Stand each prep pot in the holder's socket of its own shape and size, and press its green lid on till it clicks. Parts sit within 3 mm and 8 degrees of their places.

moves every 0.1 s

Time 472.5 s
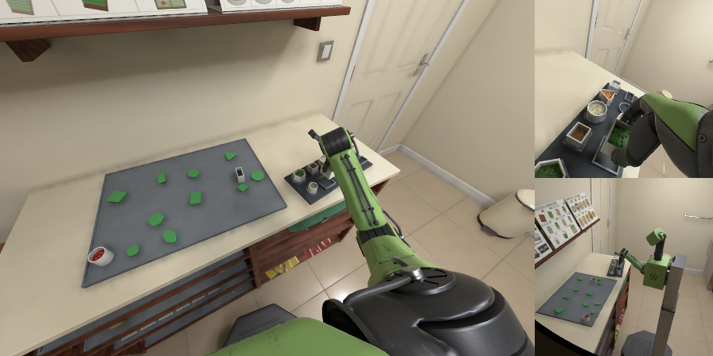C548 R563623372491598515584499554045t515517624i524576625m506576625r490543556e574617295 E482548

hold
hold
hold
R499509500500499500500 B500500500
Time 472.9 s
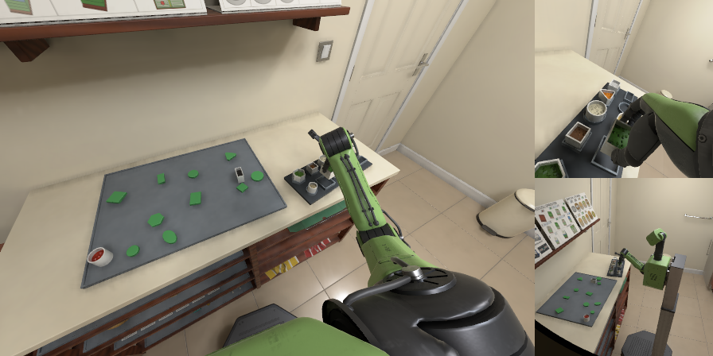C548 R563623372491598515584499554045t515517624i524576625m506576625r490543556e574617295 E482548

R499518499
R499522499499499501500
R499519500
R499516500500499501500
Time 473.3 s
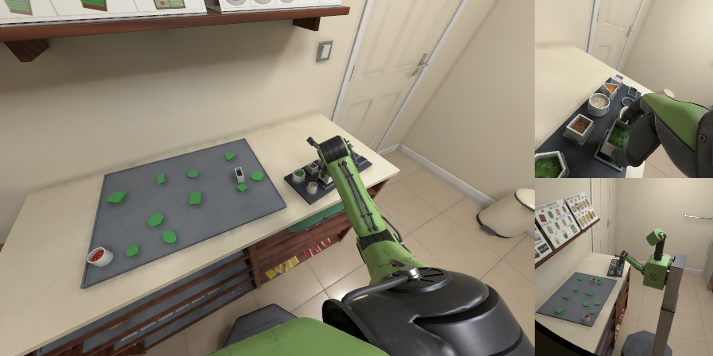C548 R563630372491599514584500555045t515517624i524576625m506576625r490543556e573619291 E482548

R499513500
R500512500
R500511500
R500510500
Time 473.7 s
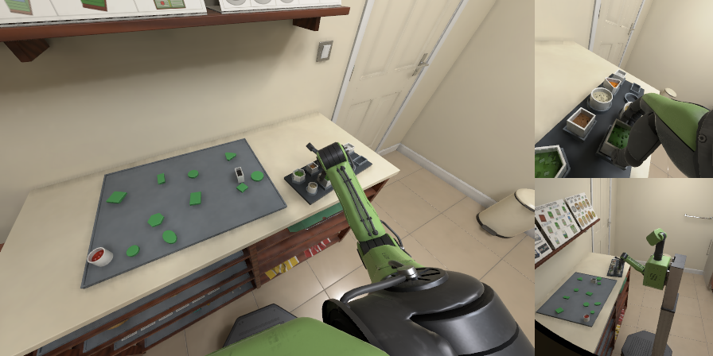C548 R563636372490598514583501556045t515517624i524576625m506576625r490543556e574621289 E482548

R500509500500500501500
hold
hold
Rt501516497i499492499m500493499
R500500500t500505500i500497500m500497500
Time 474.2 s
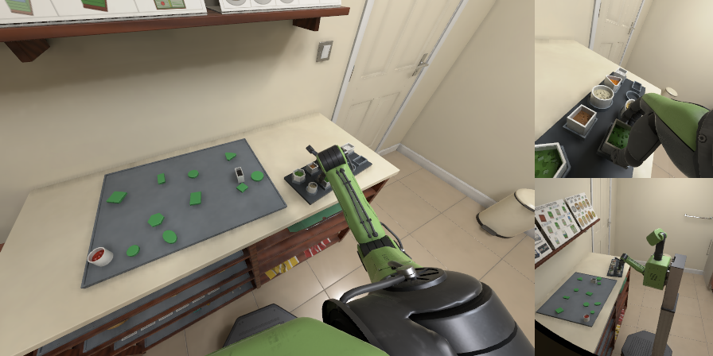C548 R563638372489598515583501556045t515516624i523576625m506577625r490543556e574621288 E482548

Rt500499500i500501500m500501500
R500498500t500498500i500502500m500502500
R499487500500500499500t500497500i500503500m500503500
R497475500t500496500i500504500m500504500
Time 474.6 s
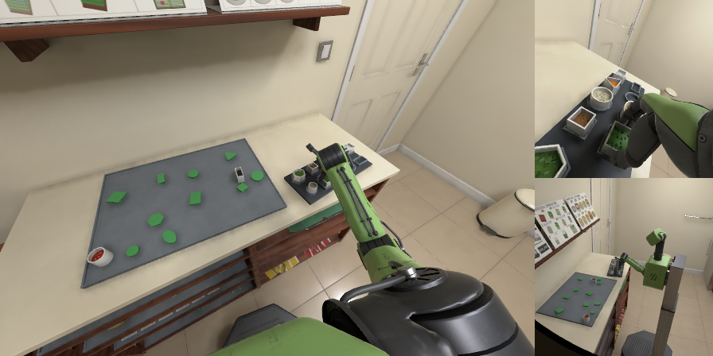C548 R563637372489598514583501556050t515514624i524579625m506579625r490543556e574621289 E482548

R488469501500494499500i500504500m500504500r500498504
R477473502499488499500r500499505
R467484503499483500500r500499505
R463495504499482501500r500499506
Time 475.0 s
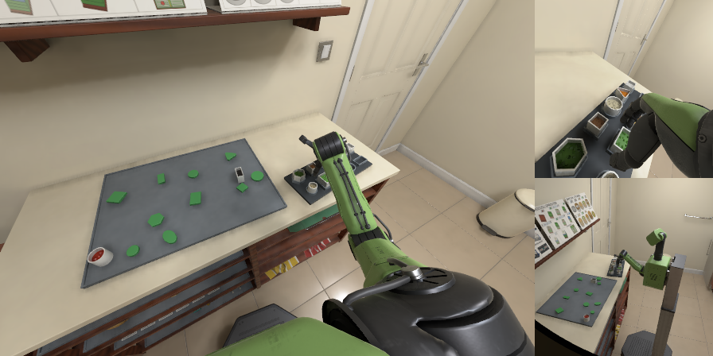C548 R555626372489599512575500567057t515511624i524583625m506582625r490541561e569620294 E482548

R461500504500482501500
R460501504500482501500
R459501504500482501500
R458501504500482501500r500500501
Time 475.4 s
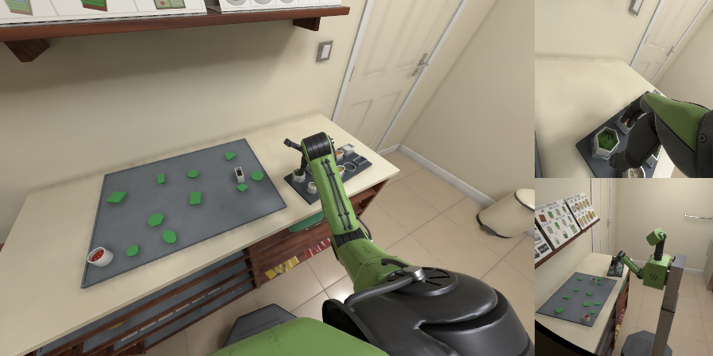C548 R537626374485598508552501585057t515511624i524583625m506583625r490540565e558623295 E482548

R458501504500482501500
R457502504500482501500
R456501505500482500500
R456501504500482500500
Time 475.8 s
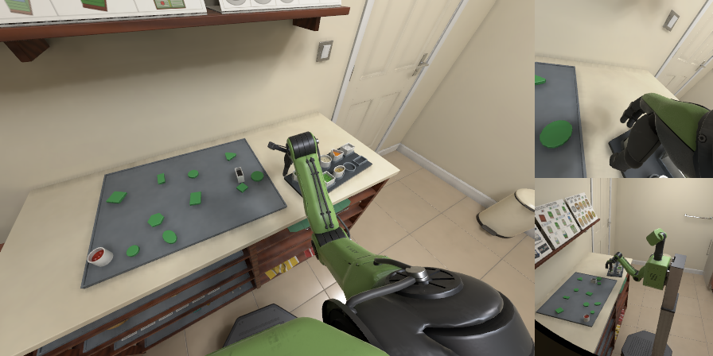C548 R521627376483598504532502595057t515511624i524583625m506583625r490540566e545624296 E482548

R455501504500482500500
R455502504500482500500
R454501504501482500500
R453501504501482500500
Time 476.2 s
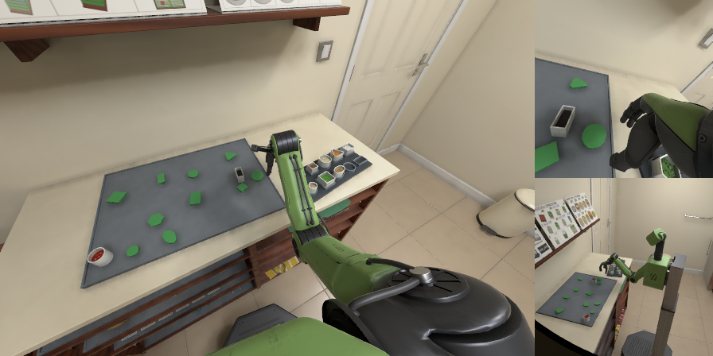C548 R501628378483599499503501600057t515511624i524583625m506583625r490540566e531623298 E482548

R451501504501482500500
R450501504501482500500
R450502504501482499500
R452504504501483499500
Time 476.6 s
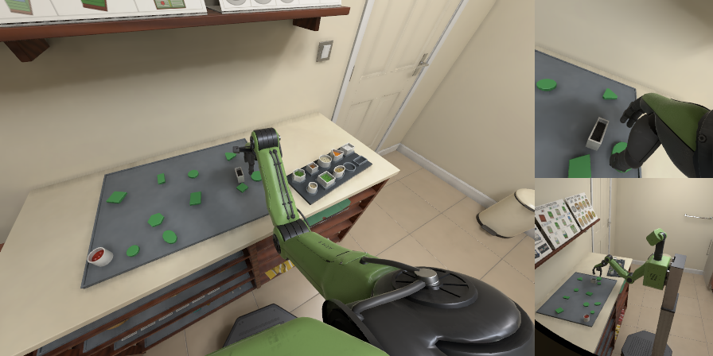C548 R484628379485599496481501598057t515511624i524583625m506583625r490540566e518619299 E482548

R462511503501487499500
R475517501501492499500
R489514500
R496506500500499500500
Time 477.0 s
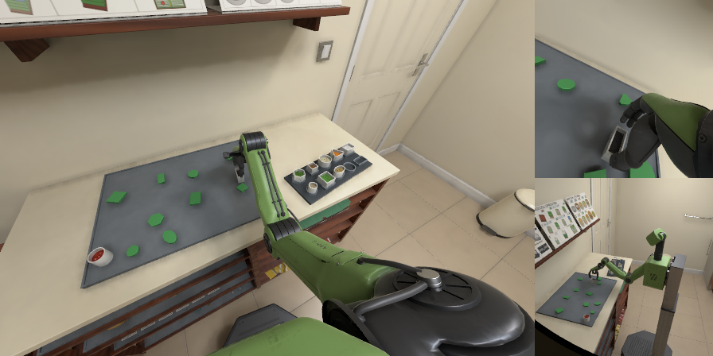C548 R472633381487599495468500595057t515511624i524583625m506583625r490540566e512617299 E482548

hold
hold
hold
hold
R501507499t500493500i500508500m501508500
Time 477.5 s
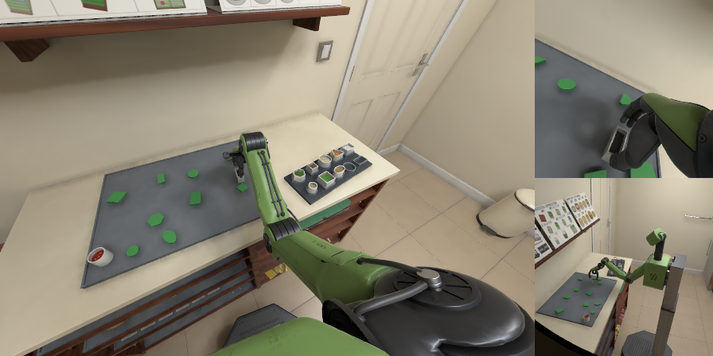C548 R472634381487599495467500595057t515510624i524583625m506583625r490540566e512617299 E482548

R501514498500501500500
R501515498
R501509500m500502500
R500505500
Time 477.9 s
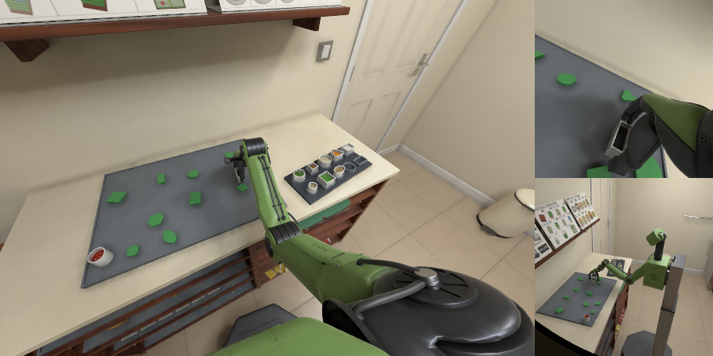C548 R472638380486599495468500595071t515504624i524590625m507590625r490540566e512619297 E482548

R500502500
hold
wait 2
Rt500504500i500496500m500496500
Rt500505500i500495500m500495500
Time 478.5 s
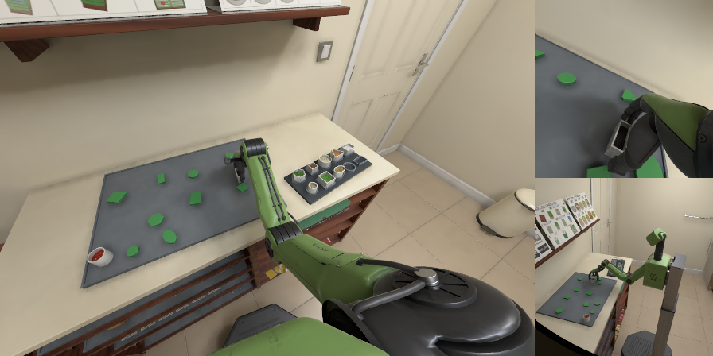C548 R472639380487599495468500595068t515505624i524588625m507588625r490540566e513619297 E482548

Rt500505500i500495500m500495500
Rt500504500i500495500m500495500
Rt500504500i500495500m500495500
Rt500504500i500495500m500495500
